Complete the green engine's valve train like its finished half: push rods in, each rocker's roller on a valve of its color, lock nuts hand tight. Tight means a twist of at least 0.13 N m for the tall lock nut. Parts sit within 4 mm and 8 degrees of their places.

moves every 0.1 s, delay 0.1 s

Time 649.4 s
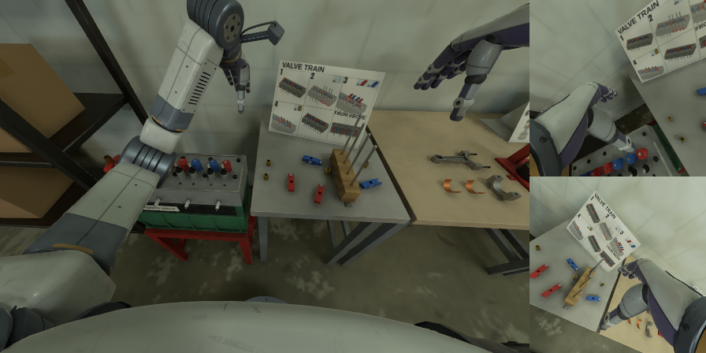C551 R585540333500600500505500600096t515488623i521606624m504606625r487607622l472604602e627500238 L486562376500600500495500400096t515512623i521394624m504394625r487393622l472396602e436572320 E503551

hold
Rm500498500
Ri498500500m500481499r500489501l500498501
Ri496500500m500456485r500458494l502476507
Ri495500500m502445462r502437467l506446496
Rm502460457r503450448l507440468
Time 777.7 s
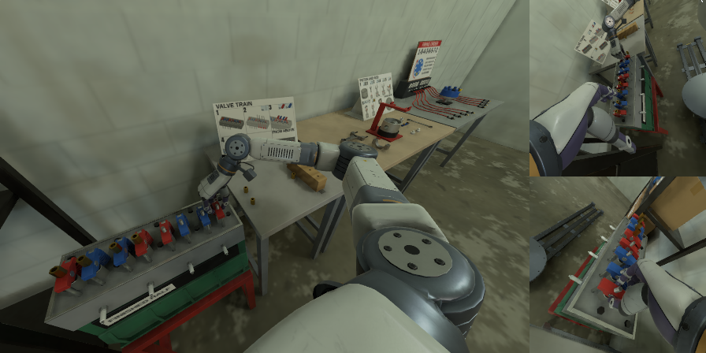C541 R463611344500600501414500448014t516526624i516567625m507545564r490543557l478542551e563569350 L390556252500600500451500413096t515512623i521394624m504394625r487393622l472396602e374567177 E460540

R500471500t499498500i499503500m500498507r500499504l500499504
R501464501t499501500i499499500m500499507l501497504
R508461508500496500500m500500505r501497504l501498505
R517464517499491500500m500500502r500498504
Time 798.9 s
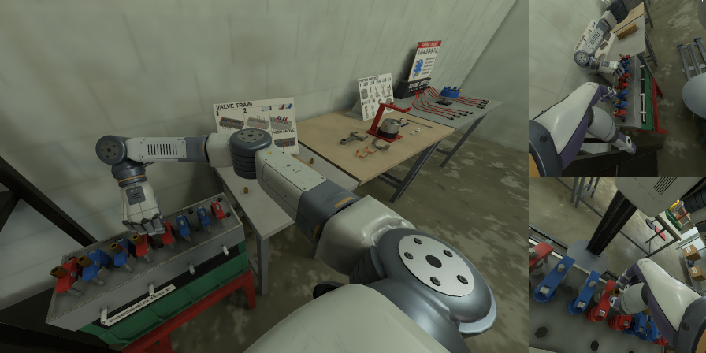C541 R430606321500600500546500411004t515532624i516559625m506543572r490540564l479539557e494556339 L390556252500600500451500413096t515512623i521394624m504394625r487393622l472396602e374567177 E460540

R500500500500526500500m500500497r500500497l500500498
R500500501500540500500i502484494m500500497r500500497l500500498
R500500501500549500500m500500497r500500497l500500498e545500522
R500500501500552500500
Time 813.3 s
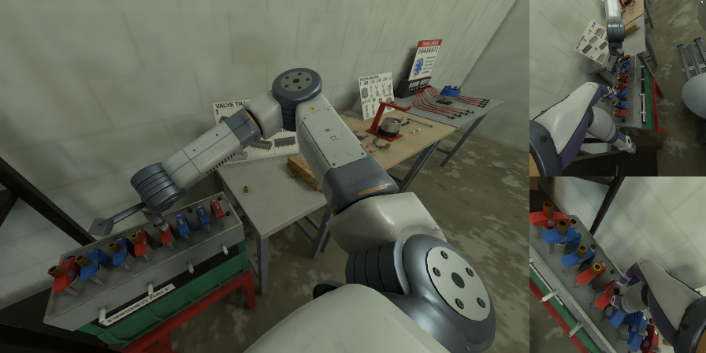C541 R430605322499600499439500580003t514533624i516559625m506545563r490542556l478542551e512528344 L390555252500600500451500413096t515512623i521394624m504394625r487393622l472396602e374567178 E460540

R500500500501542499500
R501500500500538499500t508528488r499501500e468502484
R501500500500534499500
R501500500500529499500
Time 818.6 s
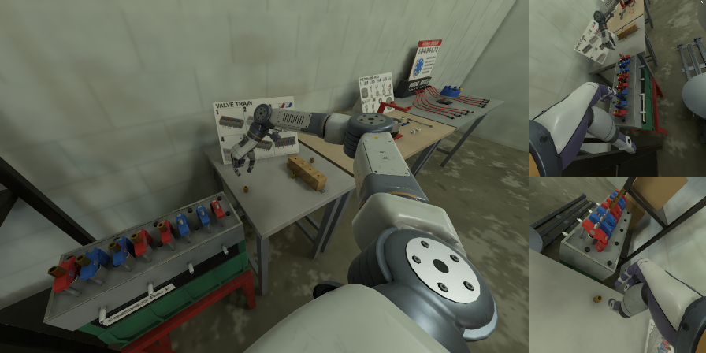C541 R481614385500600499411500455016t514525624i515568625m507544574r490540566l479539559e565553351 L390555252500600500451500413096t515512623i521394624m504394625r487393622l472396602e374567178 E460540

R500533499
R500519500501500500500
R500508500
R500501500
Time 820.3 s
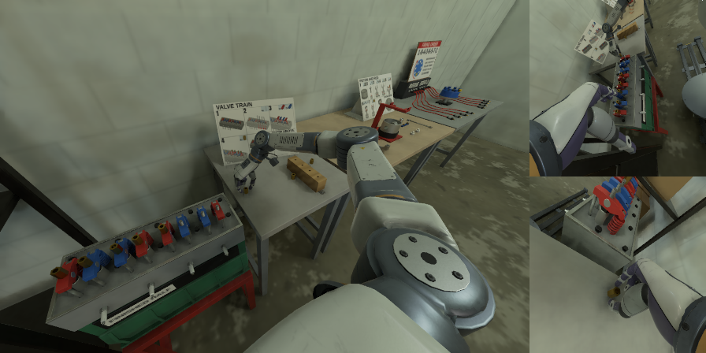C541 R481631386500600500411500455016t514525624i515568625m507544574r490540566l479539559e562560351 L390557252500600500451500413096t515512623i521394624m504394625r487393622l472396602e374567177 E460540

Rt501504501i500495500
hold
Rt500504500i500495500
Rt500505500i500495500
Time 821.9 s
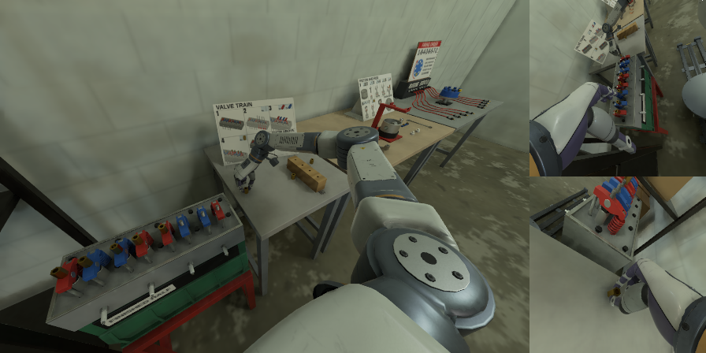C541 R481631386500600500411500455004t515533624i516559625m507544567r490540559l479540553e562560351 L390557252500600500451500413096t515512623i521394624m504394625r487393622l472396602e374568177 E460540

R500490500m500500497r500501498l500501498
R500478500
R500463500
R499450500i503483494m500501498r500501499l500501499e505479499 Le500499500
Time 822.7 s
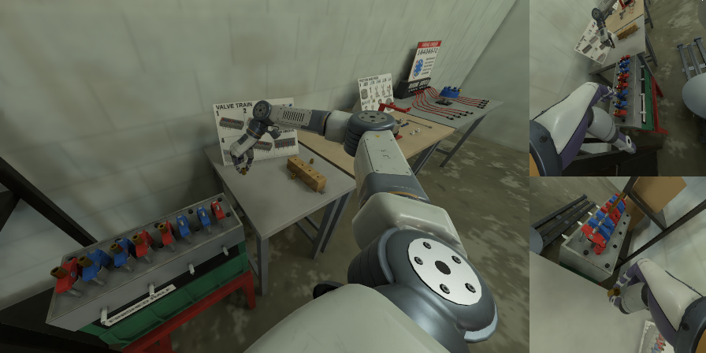C541 R479596382500600500414500449004t515533624i516559626m507545562r490542556l478541551e564548351 L390556252500600500451500413096t515512623i521394624m504394625r487393622l472396602e374567177 E460540

R482471476500483500500
R480486474500481500500
R480495473499480500500
R480498473499480500500e476497504
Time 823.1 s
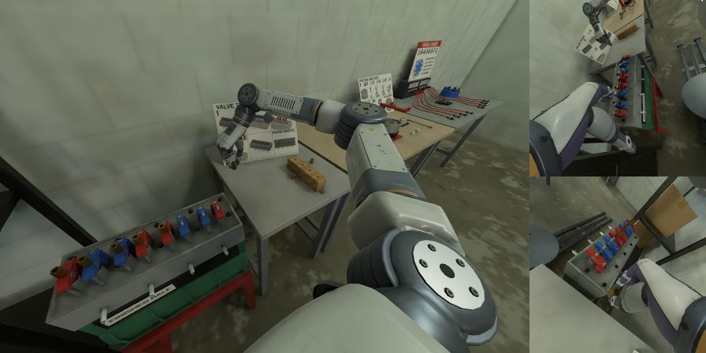C541 R471590371500600500432500427004t515533624i516559626m507545562r489543556l478541551e556546352 L390556252500600500451500413096t515512623i521394624m504394625r487393622l472396602e374567177 E460540

R480499472499481500500e476495503
R480499472500481500500
R480499472500481500500
R479498473499481500500
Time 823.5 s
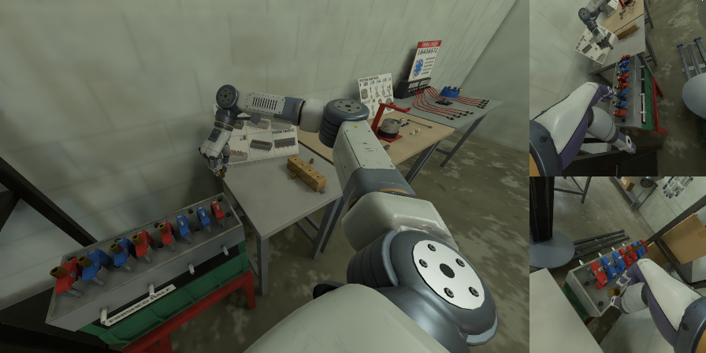C541 R464590361500600500452500412004t515533624i516559626m507545562r489543556l478541551e546544353 L390556252500600500451500413096t515512623i521394624m504394625r487393622l472396602e374567177 E460540

R479499473499480500500
R480499472500480500500e470497499
R480499472500481500500e469497498
R480498472500481500500e470496496
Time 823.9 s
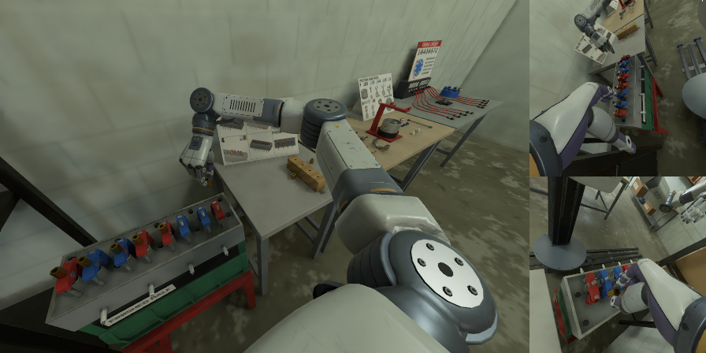C541 R454589348500600499483499402004t515533624i516559626m507545562r489543556l478541551e533544353 L390557252500600500451500413096t515512623i521394624m504394625r487393622l472396602e374567177 E460540

R480500473499481500500
R480499473499481500500
R480499473500481500500
R480499473500481500500
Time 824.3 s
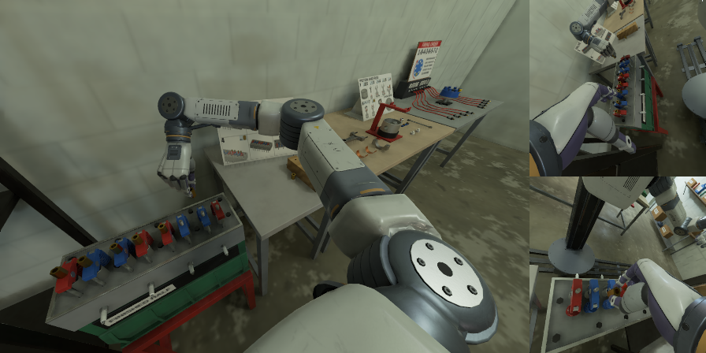C541 R445589336500600499511499401004t515533624i516559626m507545562r489543556l478541551e520544350 L390556252500600500451500413096t515512623i521394624m504394625r487393622l472396602e374567177 E460540

R482503474500482500500e469500490
R484509478500485500500e473499490
R490516486500490500500
R495520494500495500500
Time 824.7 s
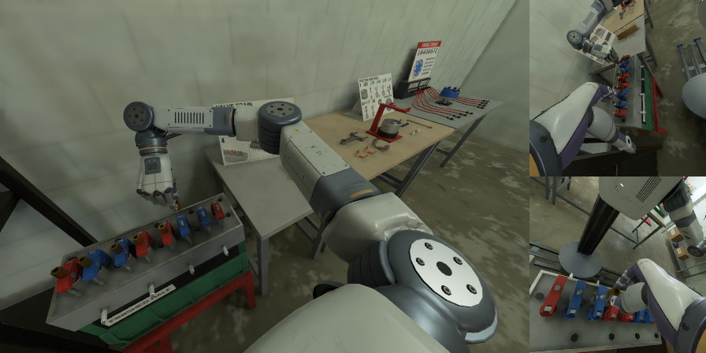C541 R440594328501600499530499404004t515533624i516559626m507545562r489543556l478541551e509545347 L390557252500600500451500413096t515512623i521394624m504394625r487393622l472396602e374567177 E460540

R498521498
R500518499
R501512500
R500505500
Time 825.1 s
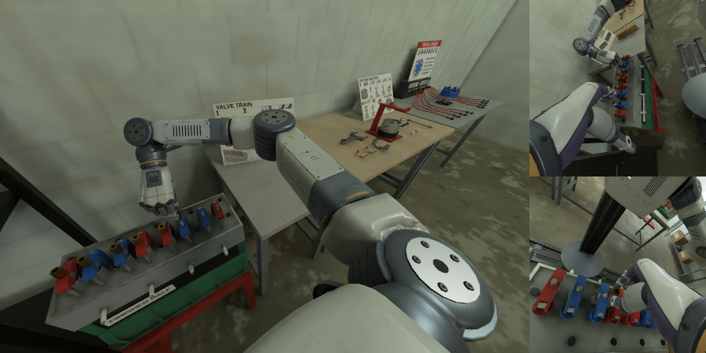C541 R440600328501600499530499405004t515533624i516559626m507545562r489543556l478541551e508549346 L390556252500600500451500413096t515512623i521394624m504394625r487393622l472396602e374567177 E460540

hold
R500501500
hold
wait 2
R500503500
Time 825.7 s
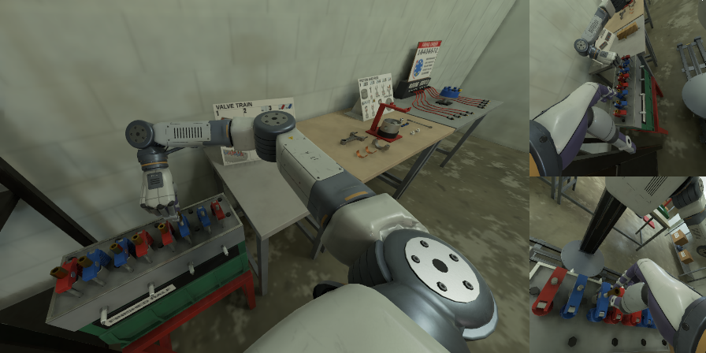C541 R440601328501600499530499405004t515533624i516559626m507545562r489543556l478541551e508549346 L390556252500600500451500413096t515512623i521394624m504394625r487393622l472396602e374567177 E460540

R500505500499500500500
R500506500
R500505500
R500504500
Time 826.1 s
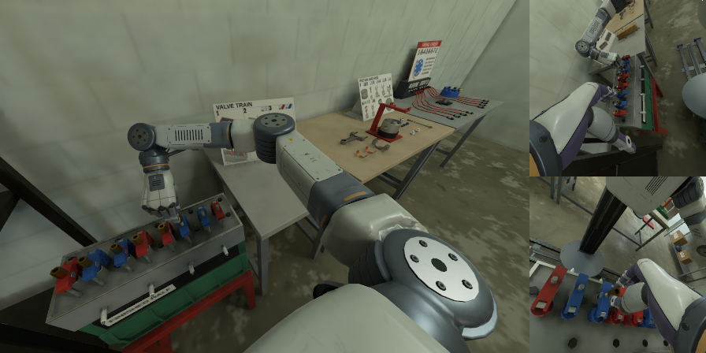C541 R440603328501600498530498405004t515533624i516559626m507545562r489543556l478541551e508551346 L390556252500600500451500413096t515512623i521394624m504394625r487393622l472396602e374567177 E460540

R500504500
hold
hold
R500500500
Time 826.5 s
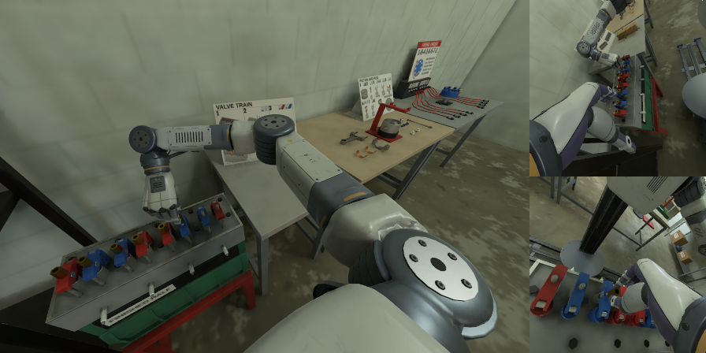C541 R440604328501600498530498405004t515533624i516559626m507545562r489543556l478541551e508551347 L390556252500600500451500413096t515512623i521394624m504394625r487393622l472396602e374567177 E460540

hold
hold
R500504500501500500500
R500507500502502501500
R500505499501511501500e510497504
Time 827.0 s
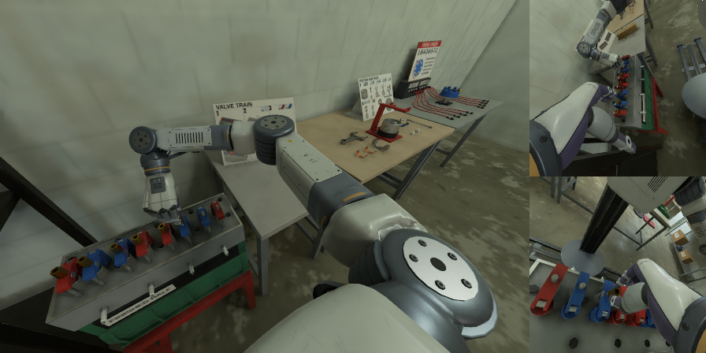C541 R440605328500600500528500404004t515533624i516559626m507545562r489543556l478541551e508552347 L390556252500600500451500413096t515512623i521394624m504394625r487393622l472396602e374567177 E460540

R500501500500523500500 Le500499500
R500501501500537500500
R500502501500547500500
R500501501500552501500
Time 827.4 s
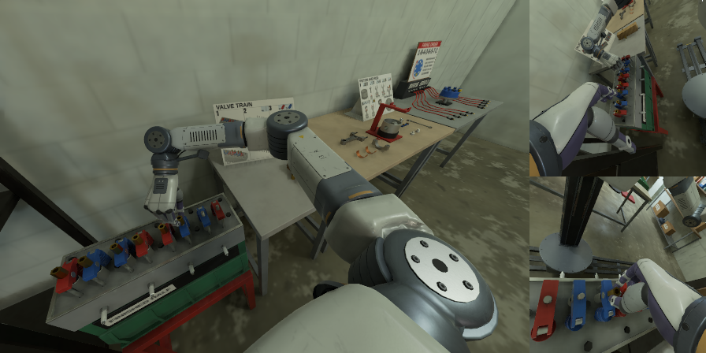C541 R440606328500600500481500402004t515533624i516559626m507545562r489543556l478541551e520550351 L390557252500600500451500413096t515512623i521394624m504394625r487393622l472396602e374567177 E460540

R500501501500552501500e546490508
R500501501500551500500t504518494
R500501500500549500500e531474500
R500501500500542501500e519466496
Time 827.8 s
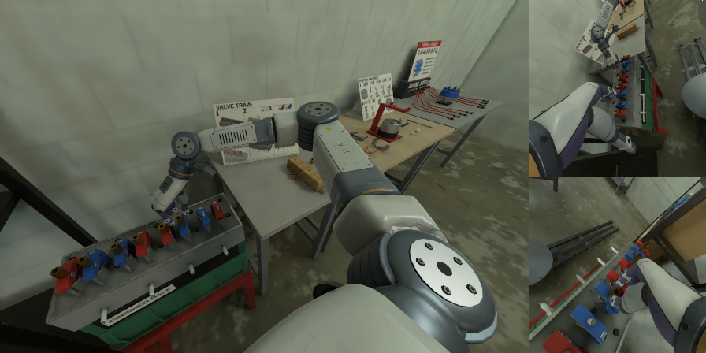C541 R439606328501600500415501447004t515533624i516559626m507545562r489543556l478541551e536543353 L390557252500600500451500413096t515512623i521394624m504394625r487393622l472396602e374567176 E460540

R500501500500536501500
R500501500500532501500
R500501500500530500500
R500501499500530500500e493476492
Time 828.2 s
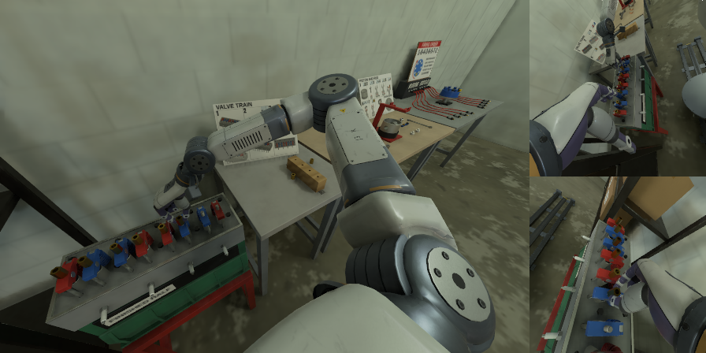C541 R439606328500600500401500485004t515533624i516559626m507545562r489543556l478541551e538529350 L390556252500600500451500413096t515512623i521394624m504394625r487393622l472396602e374567177 E460540

R500502499500530499500e496496499
R500502500500530499500e496509503
R500501500500535500500
R500501500500541500500
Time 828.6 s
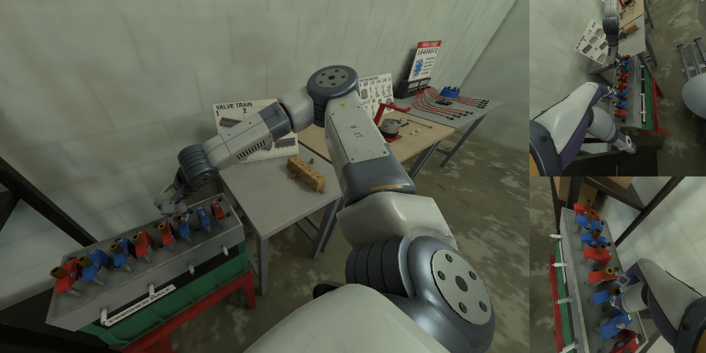C541 R440605328500600499405500531004t515533624i516559626m507545562r489543556l478541551e536529350 L390556252500600500451500413096t515512623i521394624m504394625r487393622l472396602e374567176 E460540

R500501499500546500500e467498495
R499501499501550499500
R499501500501552499500e450496487
R500501500500553499500
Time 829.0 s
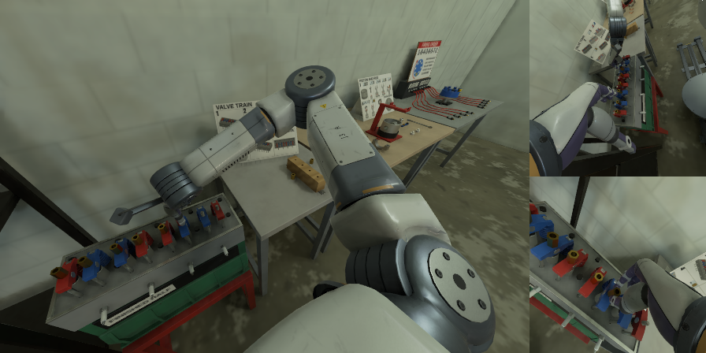C541 R440606328499600499448500585004t514533624i516559626m507545562r489543556l478541551e520528347 L390557252500600500451500413096t515512623i521394624m504394625r487393622l472396602e374567177 E460540

R500501500500553499500e452501483
R499501499500553498500
R499501499501548498500
R499501499500538499500
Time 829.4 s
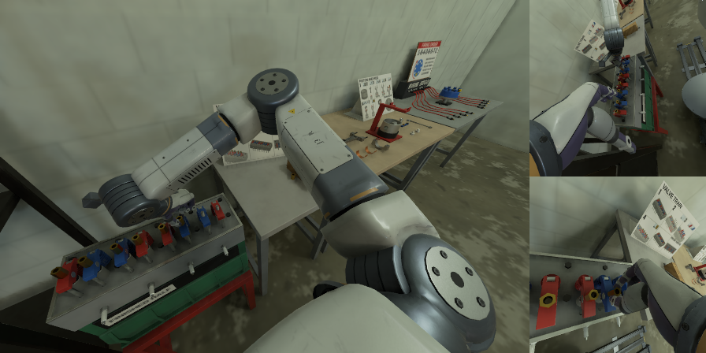C541 R440606328499600500526500596004t514533624i516559626m507545562r489543556l478541551e503530341 L390557252500600500451500413096t515512623i521394624m504394625r487393622l472396602e374567177 E460540

R499501499500524499500t503509497i501491497e484504492
Rt501500500i500499500
R499501500500497499500t500498500i500502500
R500501500499484499500t501496500i500504500
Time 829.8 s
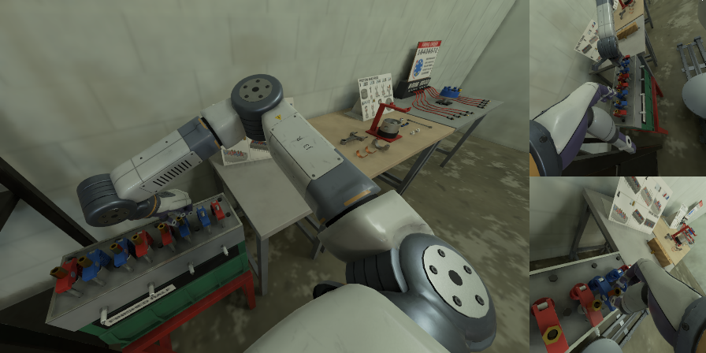C541 R440606328500600500537500593006t514532624i515561626m507545562r489543556l478541551e500530339 L390556252500600500451500413096t515512623i521394624m504394625r487393622l472396602e374567177 E460540

R500501500500470499500t501494500i500506499m500500502r500499502l500499501
R500500500500457500500t501496500m500497504r501497503l501497503e529492512
R501499500500450500500t500499500i499502500m499499505r500498506l501498505
R501498500500448500500m499498508r500499504e544495516
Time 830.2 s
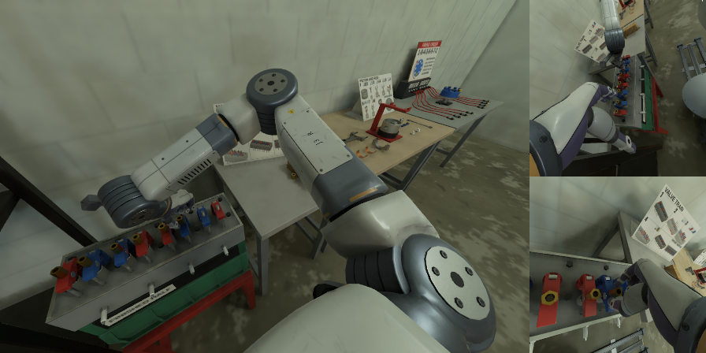C541 R440606328500600500481500598013t515527624i515567625m507543566r490540560l479539554e511528344 L390556252500600500451500413096t515512623i521394624m504394625r487393622l472396602e374567177 E460540

R501499500500448500500t500501500i500499500m500500506r500500503
R500499500499448501500m500500503r500500502l500501503e549503514
R500500500499448501500m500500502r500500502l500500504
R500500500500448501500m500500502r500500502l500500502e540503507
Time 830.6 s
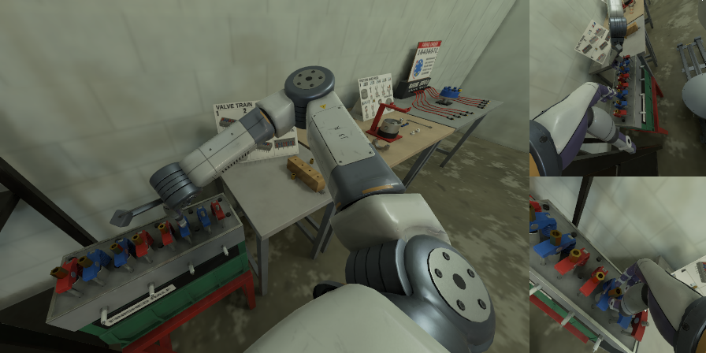C541 R440606328501600500418501558011t515528624i515566625m506543572r490540563l478539558e530529349 L390557252500600500451500413096t515512623i521394624m504394625r487393622l472396602e374567176 E460540

R501500500500453500500r500500502l500500501e527495501
R500499501499461500500m500501502r500500502l501500501
R499499501499467501500
R498499502499469501500e508515505
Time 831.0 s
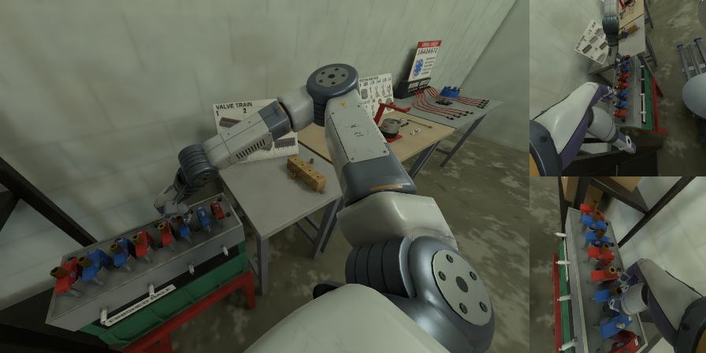C541 R440606328501600500400501496012t515528624i515566625m507543574r490540566l479539560e538528350 L390557252500600500451500413096t515512623i521394624m504394625r487393622l472396602e374567177 E460540

R499499501500469501500e507528508
R500500501500468501500
R501500501500467500500
R500500501500462500500
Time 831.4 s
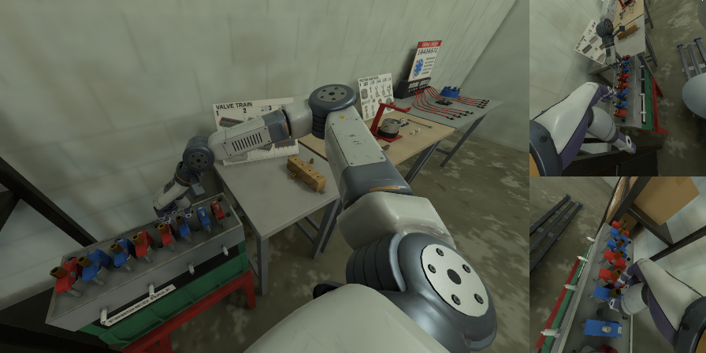C541 R440605328500600500410500456012t515528624i515566625m506543574r490540566l479539560e539540353 L390556252500600500451500413096t515512623i521394624m504394625r487393622l472396602e374567177 E460540

R499500500500456500500
R499501499500451500500e468521499
R499501499500449500500
R499500500500448500500e455510492
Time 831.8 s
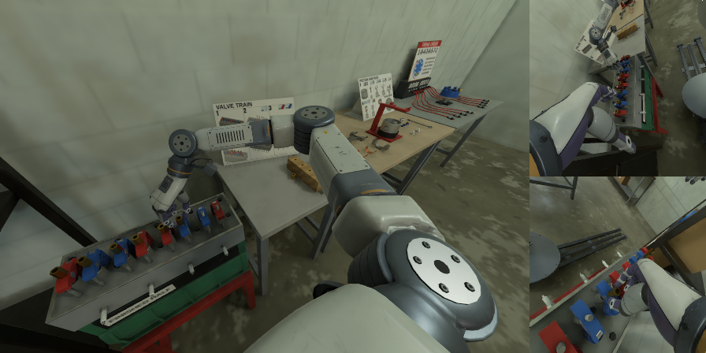C541 R440606328499600500467500406012t515528624i515566625m506543574r490540566l479539560e527550352 L390556252500600500451500413096t515512623i521394624m504394625r487393622l472396602e374567177 E460540

R500500500500448500500
R500500499501447500500e451502485
R500501499501447499500t500501500i500499500
R499499500501454499500t500505500i500495500e460495482
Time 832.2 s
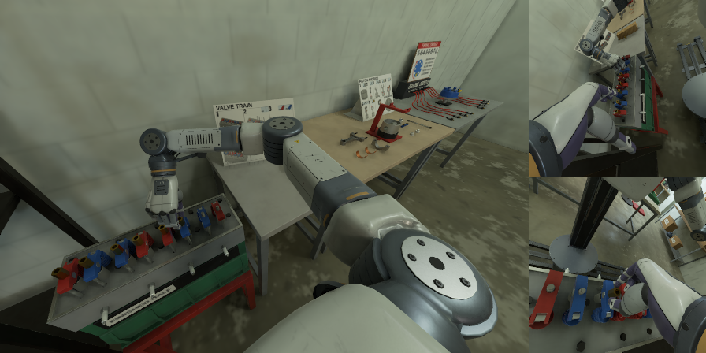C541 R440607328499600499533499406012t515528624i515566625m506543574r490540566l479539560e508553347 L390558252500600500451500413096t515512623i521394624m504394625r487393622l472396602e374568176 E460540

R499500501501464499500
R500499501502476499500t500504500i500495500
R500500501502486500500t500499500i500495500
R500500500501494500500t500503499i500496499
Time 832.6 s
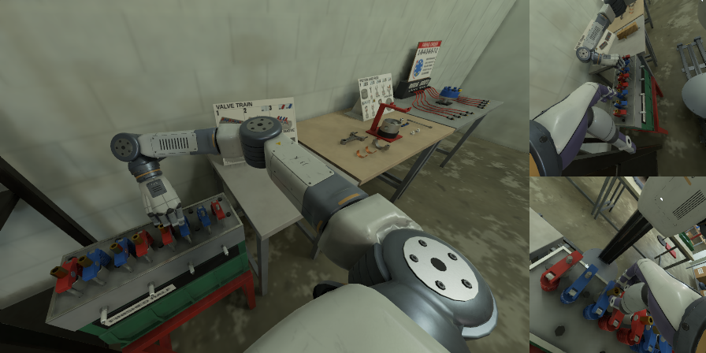C541 R440605328500600499566500425006t515531625i515561626m506543574r490540566l479539560e500551342 L390556252500600500451500413096t515512623i521394624m504394625r487393622l472396602e374567177 E460540

Rt501509497i502491496m500500498r500500498l500500498
Rt502516495i503485494m500500497r500500497
R500500501t502517495i503484494m500500497r500500497l501500497
Rt501515495m500500497r500500497
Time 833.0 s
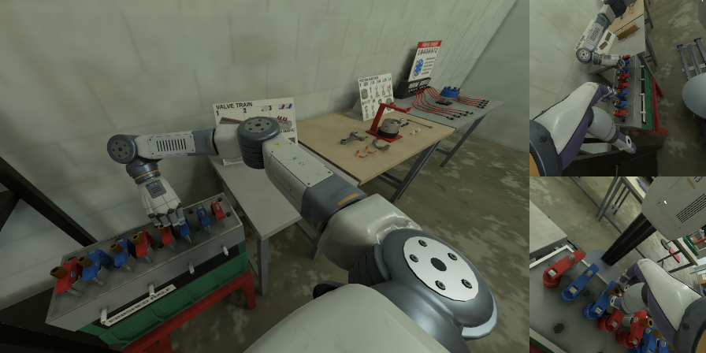C541 R440605328500600499567500426003t515533624i516560625m507544571r490540563l479539557e499551342 L390556252500600500451500413096t515512623i521394624m504394625r487393622l472396602e374567177 E460540

R501499501500507500500m500500497r500500497l501500497
R500500500500517500500m500500497r500500497
R500500500500531500500m500500497r500500497l500500498e521500511
R500500501500544500500t503515495m500500497r500501497l500500498
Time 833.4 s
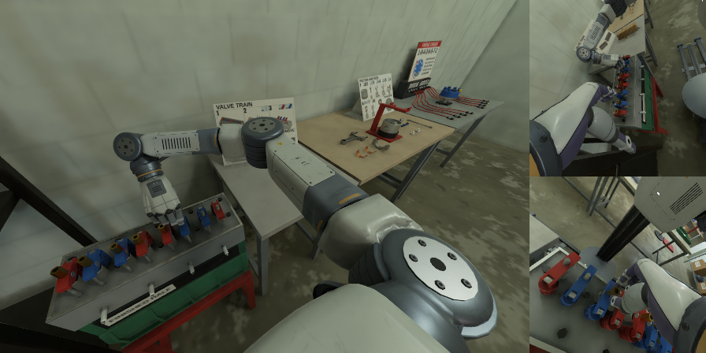C541 R440606328500600500547500412003t514533624i516560625m507544568r490540560l479539555e504552345 L390557252500600500451500413096t515512623i521394624m504394625r487393622l472396602e374567177 E460540

R500500501500551500500e544500518
R500500500500553500500m500500497r500501498l500501498
R501500500500553501500e549493514
R501500500500554501500
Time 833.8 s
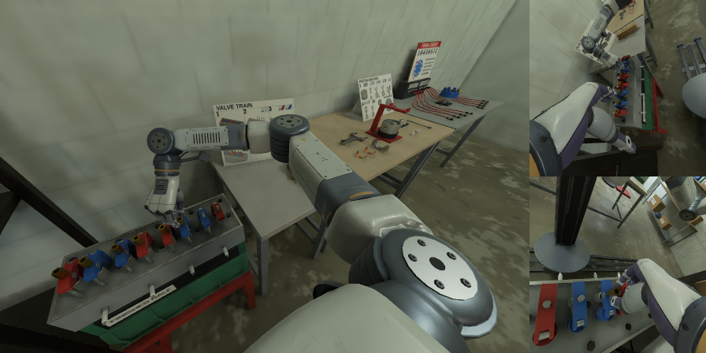C541 R439606328501600500473501404003t514533624i516560625m507544565r490541557l479540552e522551351 L390557252500600500451500413096t515512623i521394624m504394625r487393622l472396602e374567176 E460540

R500500500500552501500t504515495m500501498r499501499l500501499
R500500500500550501500e538481503
R501500500500546501500e527470499
R500500499499539501500r500502499l500501499e515463495
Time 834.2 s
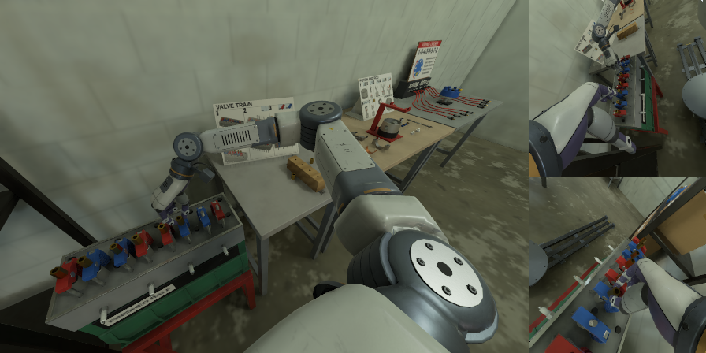C541 R439606328500600500412500452004t514533624i516560625m507545563r490542556l478541551e537543353 L390557252500600500451500413096t515512623i521394624m504394625r487393622l472396602e374567176 E460540

R500500499500534501500
R500499499500532500500
R501500499500531500500e496473492
R501500498500530500500e497491497
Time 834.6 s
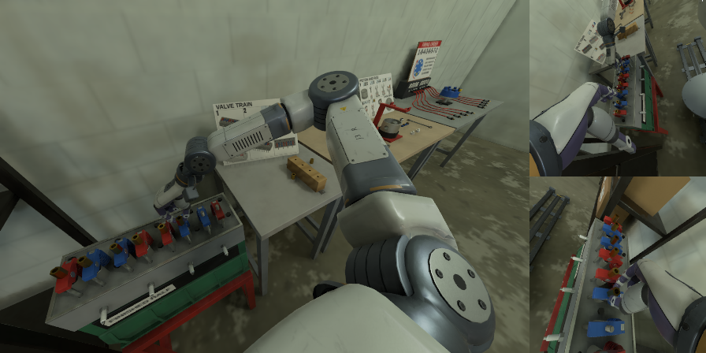C541 R440606328500600499400500491004t514533624i516559625m507545563r490543555l478542551e539528350 L390556252500600500451500413096t515512623i521394624m504394625r487393622l472396602e374567177 E460540

R500500498501529500500e498509503
R500500499501534500500t506516495i502486495e493524506
R500500499501544500500
R500500499500551500500
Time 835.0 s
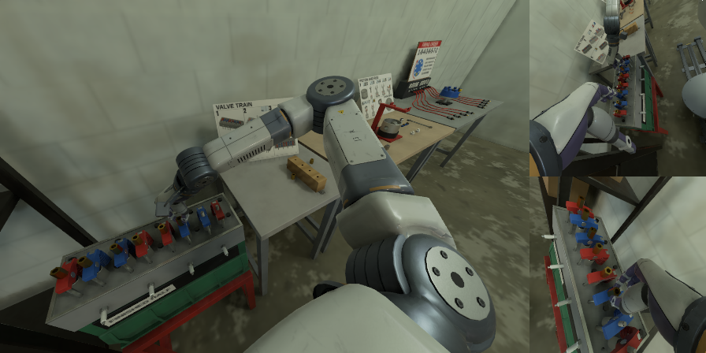C541 R440606328500600499409501542004t515533624i516560625m507545563r490543555l478542551e535534351 L390557252500600500451500413096t515512623i521394624m504394625r487393622l472396602e374567176 E460540

R499500498501553500500
R499500498501554499500
R498500499501554499500e448497486
R498500499501553499500e448494481
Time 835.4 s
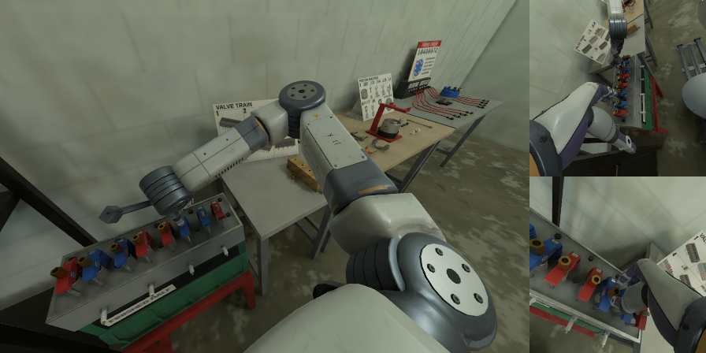C541 R440606328499600499465501594004t515533624i516560625m507545563r490543555l478542551e517534348 L390557252500600500451500413096t515512623i521394624m504394625r487393622l472396602e374567176 E460540

R498500499501553499500
R498500499501548499500e461499482
R498500499500538499500e470492482
R498499500501524499500t503508498i500492498
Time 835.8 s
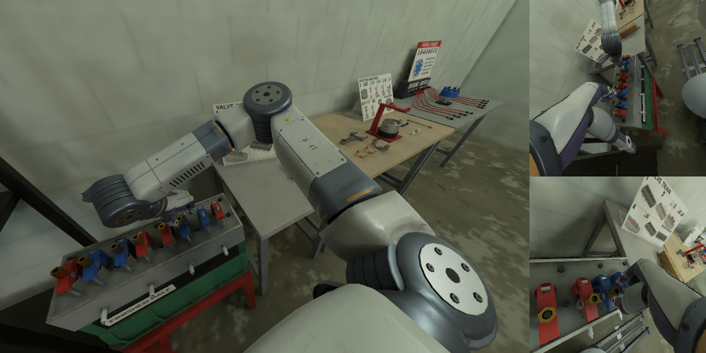C541 R440606328499600499532501595004t514533624i516560625m507545563r490543555l478542551e502533340 L390557252500600500451500413096t515512623i521394624m504394625r487393622l472396602e374567176 E460540

Rt501500500i500499500
R499500500500496500500t500498500i500502500
R499500500500483500500t500496500i500503500
R500500500500470500500
